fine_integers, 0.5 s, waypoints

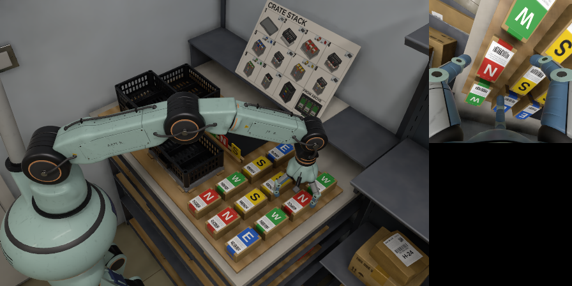R 569 -388 93, -1 1 -100, -1 100 1, 111, tips 0 -64 146, 55 32 146, -55 31 146. Base. Camera -105 -831 1091, 43 55 -71, 79 -62 0
56917,-38774,9277,126,-31339,-153,11137,0,-6395,14627,5500,3213,14627,-5507,3146,14623,0,0,0

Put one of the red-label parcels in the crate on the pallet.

57082,-38978,8315,124,-31402,-62,10782,0,-5833,14628,4992,2912,14626,-5005,2890,14627,-18,-11,0
